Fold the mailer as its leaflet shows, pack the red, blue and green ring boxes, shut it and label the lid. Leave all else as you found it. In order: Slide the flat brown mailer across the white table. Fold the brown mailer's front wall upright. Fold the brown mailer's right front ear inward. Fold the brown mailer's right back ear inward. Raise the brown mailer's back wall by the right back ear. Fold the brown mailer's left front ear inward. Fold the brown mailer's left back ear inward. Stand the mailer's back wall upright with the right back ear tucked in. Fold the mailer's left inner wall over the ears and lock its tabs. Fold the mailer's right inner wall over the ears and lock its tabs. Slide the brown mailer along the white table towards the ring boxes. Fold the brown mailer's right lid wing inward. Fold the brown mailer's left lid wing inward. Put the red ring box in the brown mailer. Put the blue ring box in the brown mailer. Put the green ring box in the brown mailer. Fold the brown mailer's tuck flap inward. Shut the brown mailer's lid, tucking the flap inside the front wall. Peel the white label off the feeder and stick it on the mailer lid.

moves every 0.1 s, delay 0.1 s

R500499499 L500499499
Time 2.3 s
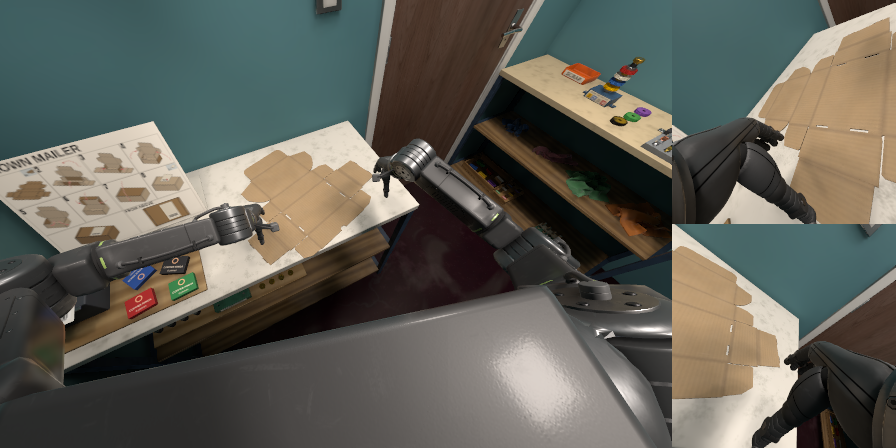C560 R531632364500600500481500598080t513490603i518589604m503590605r489590602l476588586e588599287 L441643331500600500519500402081t513510603i518411604m503410605r489410602l476412586e385579266

B500497503
B502490509
B504479519
B506468529
B507459538
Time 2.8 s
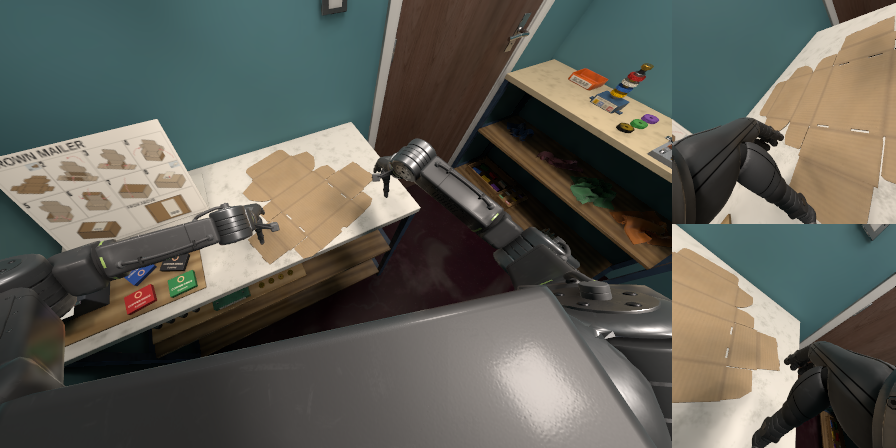C560 R531631364500600500481500598080t513490603i518589604m503590605r489590602l476588586e589599287 L442643331501600500519500402081t513510603i518411604m503410605r489410602l476412586e385579267

B510451546
B512444552
B513438557
B513435560
B514433563
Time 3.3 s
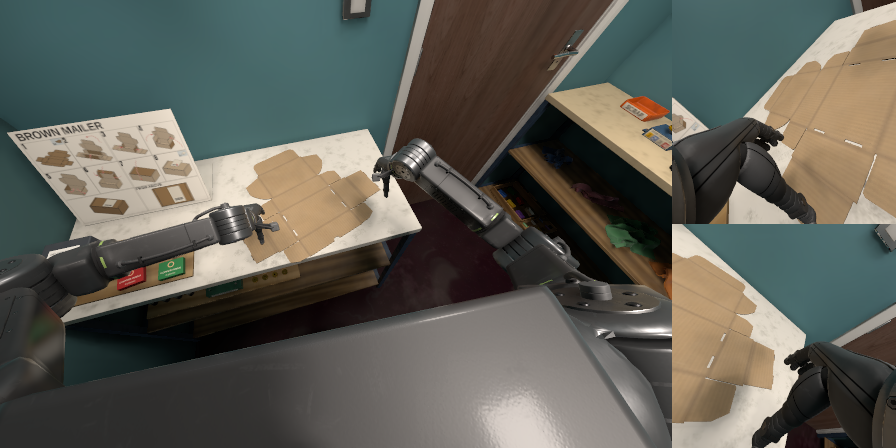C560 R531632364500600500481500598080t513490603i518589604m503590605r489590602l476588586e587599285 L442643331500600500519500402081t513510603i518411604m503410605r489410602l476412586e383579267

B515433563
B514434561
B513438558
B512443553
B510449547
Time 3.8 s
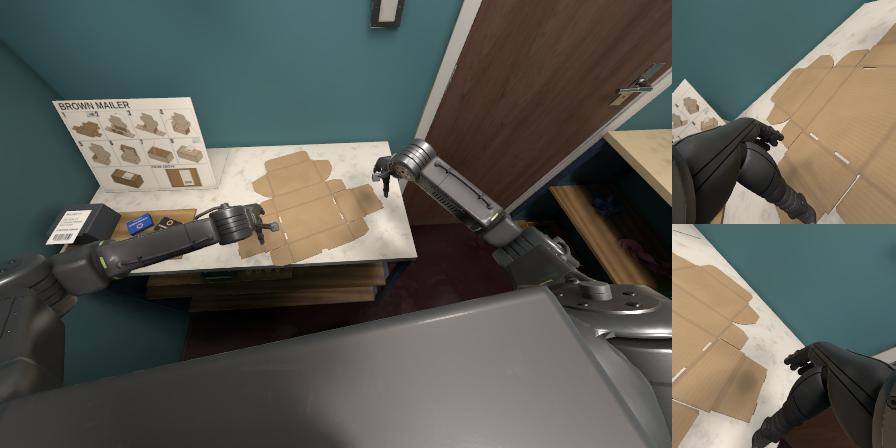C560 R530632364500600500481500598080t513490603i518589604m503590605r489590602l476588586e586599285 L441643331500600500519500402081t513510603i518411604m503410605r489410602l476412586e382579267

B508457540
B506466532
B504477522
B502487511
hold
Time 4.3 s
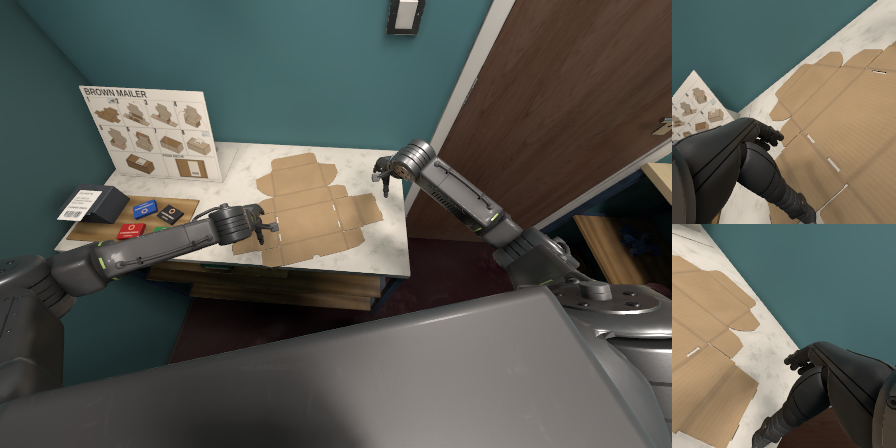C560 R530632363500600500481500598080t513490603i518589604m503590605r489590602l476588586e587599286 L441643330500600500519500402081t513510603i518411604m503410605r489410602l476412586e383579265

hold
hold
hold
hold
R491515511493498499500t500502501i500498501m500497500r500497500l500498501 L486502511495499499500t500498501i500502501m500503500r500503500l500502501
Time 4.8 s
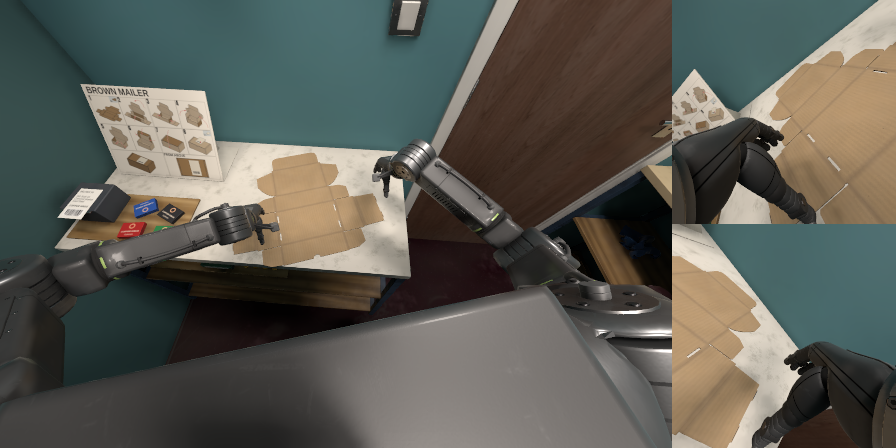C560 R531632364500600500481500598080t513490603i518589604m503590605r489590602l476588586e589599287 L442643331500600500519500402081t513510603i518411604m503410605r489410602l476412586e385579266

R480529522486497497500t500508501i500492501m500492500r500492500l500494503 L471505523491498498500t500492501i500508501m500508500r500508500l500506503
R470542532480495496500t500511501i500488501m500488500r500488500l500492504 L457507534487497497500t500489501i500512501m500512500r500512500l500508504
R467544534479495495500t500512500i500488500m500488500r500488500 L451508538486496496500t500488500i500512500m500512500r500512500
R475532525484496496500t500512500i500489500m500488500r500488500l500494503 L450508539485496496500t500488500i500511500m500512500r500512500l500506503
R485517513i500495500r500493500l501493502 L454507536486496497500i500505500r500507500l501507502
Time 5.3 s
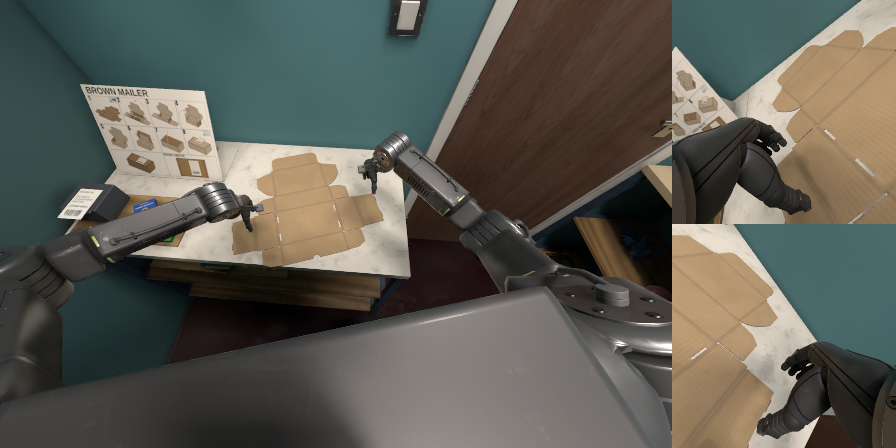C560 R524643371504598482477518596065t513500605i518577605m503578605r490578602l476581589e574599297 L431645339503599488522487403065t513500605i518423605m503422605r490421602l476419589e385576268

Rt500512500i500494500m500496500r500493500l501490502 L468503526490497498500t500488500i500506500m500504500r500507500l501510502
Rt500503500i500499500m500498500r500498500l500496501 L482501513t500497500i500501500m500502500r500502500l500504501
Ri500499500r500497500l500496500 Lt500498500i500501500r500504500l500504500
Rt501515498i500492499m500494499r500498500 L498499501500500500500t501484497i500509499m500506499r500502500
Rt500501500i500498500m500498500l500499500 Lt500499500i500502500m500502500l500501500
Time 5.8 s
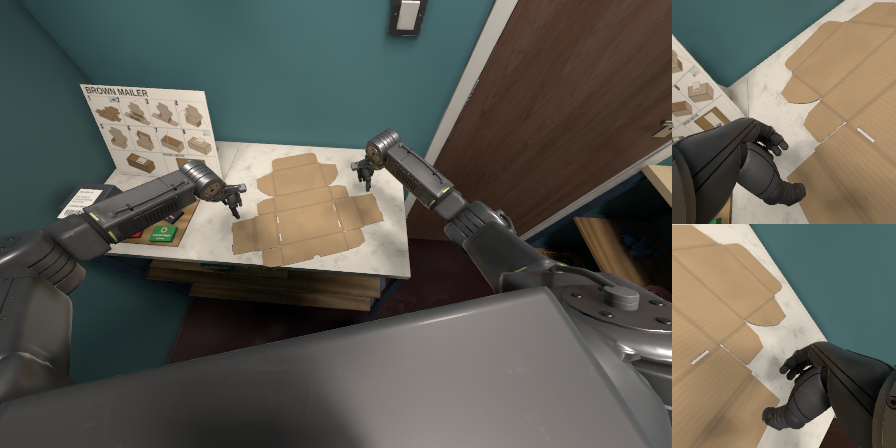C560 R520647374506597475476526593047t513511604i518570605m503570605r490569602l477571592e567598302 L419647348507597475525474407047t513489604i518430605m503430605r490431602l477429592e388575273

Rt500509499i500495500m500497500l500499500 Lt500492499i500505500m500503500l500501500
Rt499493500i500502500m500500501 Lt499508501i500498500m500500501
Ri500501500l500499500 Ll500501500
hold
R501499498 L500499498
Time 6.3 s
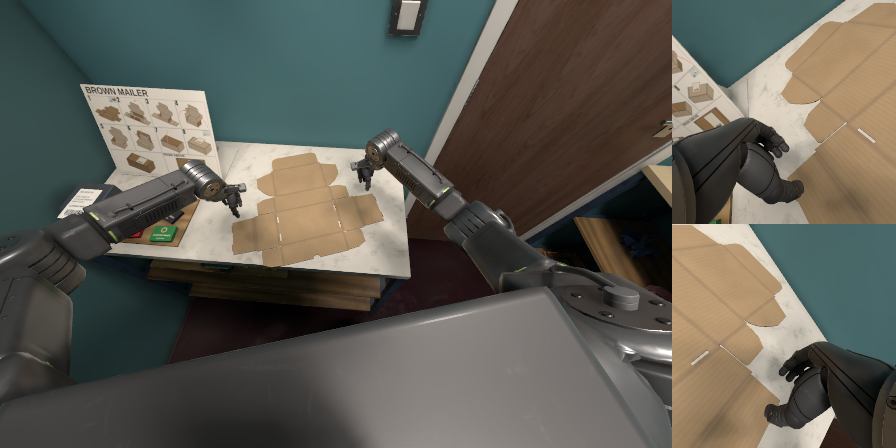C560 R520647374506597475476526594041t512514604i518567605m503567606r490568602l477569592e567598302 L419647348507597475524474407041t512487604i518434605m503433606r490432602l477431592e388575273

hold
R501499498
L501499498
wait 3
R500514499 L500514499
R500528499 L500529499e510511505
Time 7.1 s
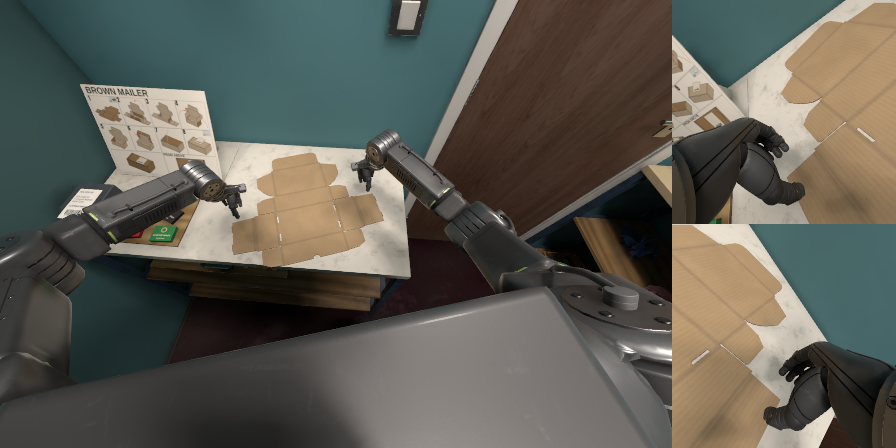C560 R521647374506597475476526594042t512512604i518567605m503567606r490568602l477569592e567598301 L419647348507597475524474407043t512488604i518433605m503433606r490432602l477431592e388575272

R500540499 L500541499
R500541499 L500542500
R500534499 L500534499
R500525498 L500524499
L500514498
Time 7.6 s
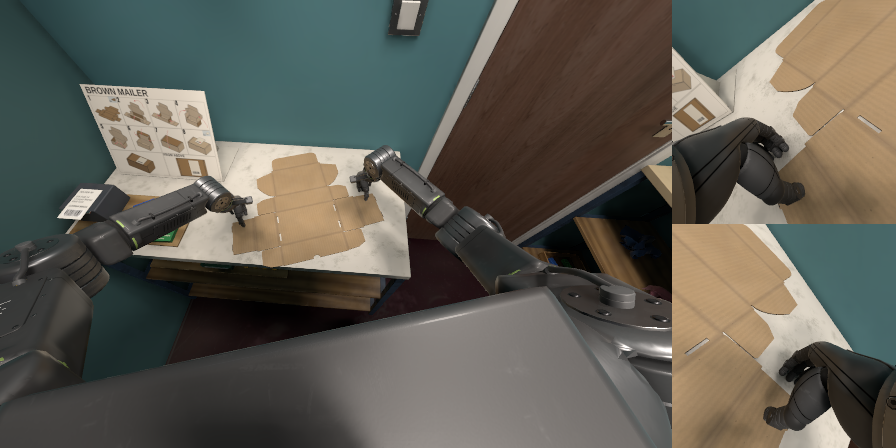C560 R520660374506596474476526593043t512512604i518567605m503567606r490568602l477569592e563601300 L419660348507596474524473407043t512488604i518433605m503433606r490432602l477431592e392580274

R500506498
Lm500499500
hold
Rm500501500 Li500499501
hold
R501503496 L500503496i500498501m500498500
R504502485 L503502487
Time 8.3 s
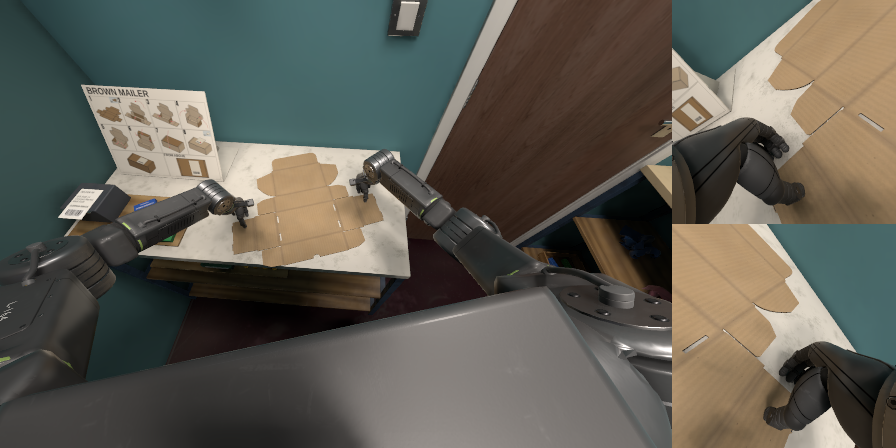C560 R520663375506597476476525594042t512512604i517566605m503566605r490568602l477569592e562602301 L419663349507597476524475406042t512488604i518434605m504434605r490432602l477431592e393582275

R507501473i500501501 L505501476499501500500i500497501
R509501461499501500500 L507501467499502500500
R511501454498502499500 L508502461i500503500m500501500
R511502452498502499500m500499500 L509503459498502500500i500506500e485498482
R511502452498502499500i501496500 L509503459498502500500i500506500
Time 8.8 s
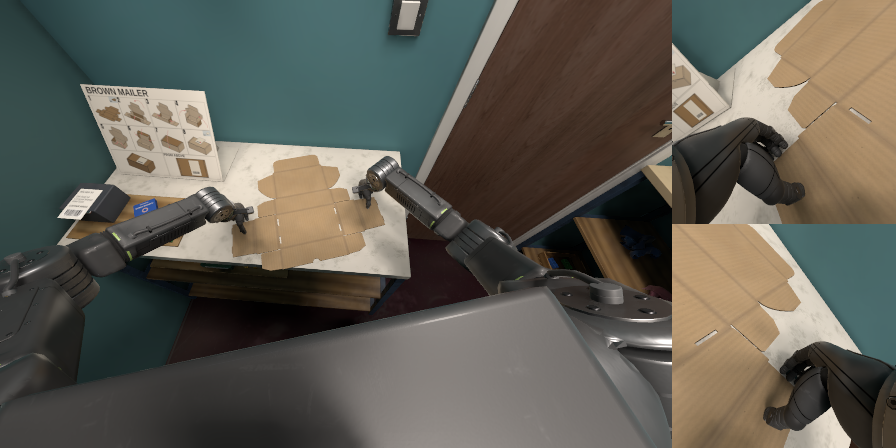C560 R522662366505597477477524594045t512512604i517570606m503568605r490568602l477569592e570605294 L420662341506597477523476406046t512488604i518428606m503432605r490432602l477431592e389581269

R511502453498502500500 L509502460498503500500i500506500
R511502453498502500500i501496500 L508502460
R510502453498503500500e527501474 L508502460498503500500m500500501
R510500455 L508500462i500504499
R507491467i499497500 L506492473
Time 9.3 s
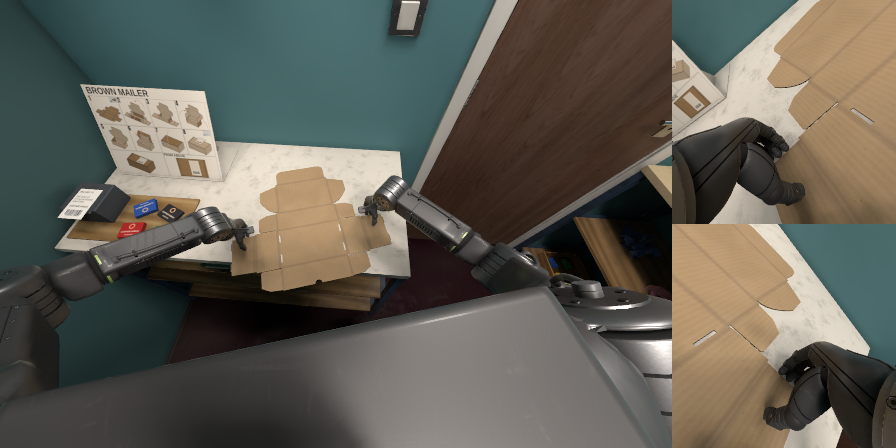C560 R526662348505597476479524595043t512512604i519568606m503567605r490568602l477569592e581607282 L423662327505597476520476405043t512488604i518433606m503433605r490432602l477431592e383580261

R504481482i499497499 L503481485
R501472495i499499500e509489508 L501472497i500499500
R500469502i500502500e509485515 L499469501i500497501
R499476502e507486514 L499476502
hold
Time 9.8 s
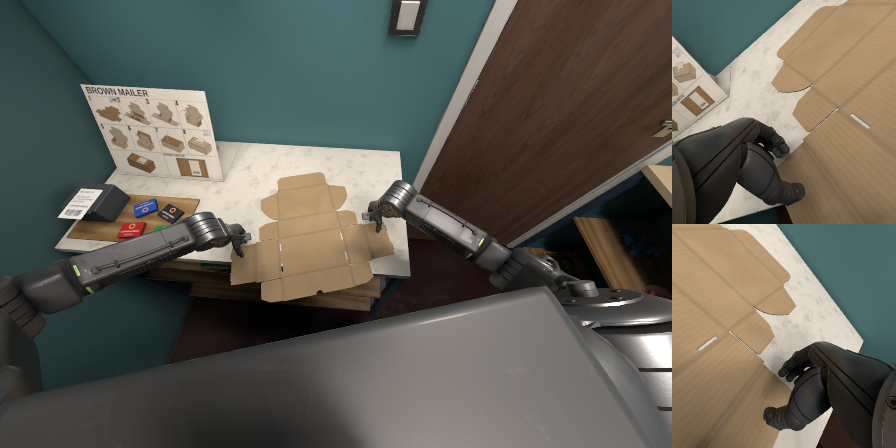C560 R528657341505597475481525595042t512512604i518565605m503567605r490568602l477569592e588604280 L425657321505597475519475405042t512488604i518435605m503433606r490432602l477431592e379577258

R500494499
hold
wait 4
R500500500
hold
hold
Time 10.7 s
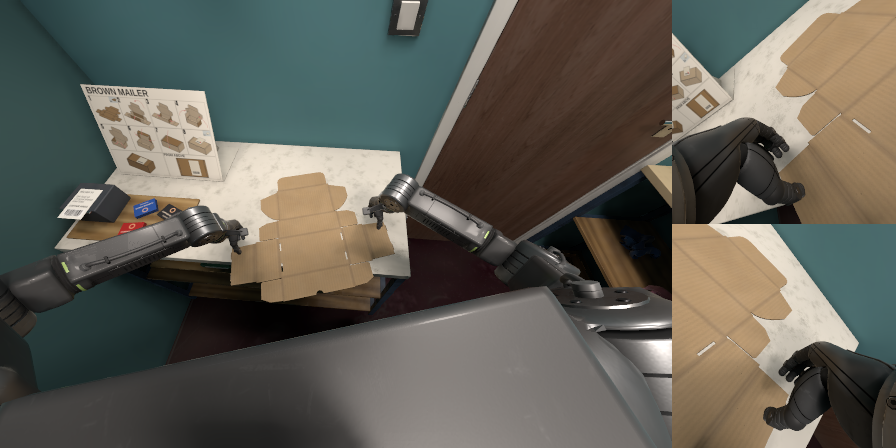C560 R528652342505597474481526595042t512512604i518567606m503567605r490568602l477569592e589602282 L424652321505597475519474405043t512488604i518433606m503433606r490432602l477431592e379576257

hold
R491500499501493501500t501497501i500503500m500503500r500502500l500503500e500496506 L515498489507501501500t500503500i500498500m500498500r500498500l500497500
R483500499502485502500t501492501i500508500m500508500r500508500l500506500e499493511 L529497479514502503500t500508500i500492500m500492500r500492500l500492499
R476500499503479503500t500487501i500514500m500513500r500513500l500509498e497493513 L542495470520503503500t500512500i500488500m500488500r500488500l500489498
R474500498504477504500t500484499i500514500m500517500r500517500l500511496e495496512 L546495467523503503500
